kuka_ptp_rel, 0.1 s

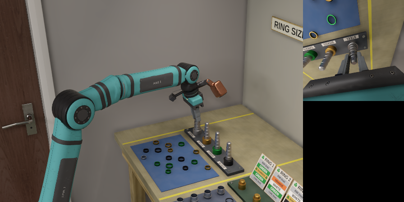R joints -21 15 83 -4 71 20, 804 269 93, 21 1 -98, -3 100 0, 23. Camera 71 -1310 999, 29 86 -43, 94 -33 -4

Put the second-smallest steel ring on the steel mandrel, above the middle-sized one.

GRIP(37.8)
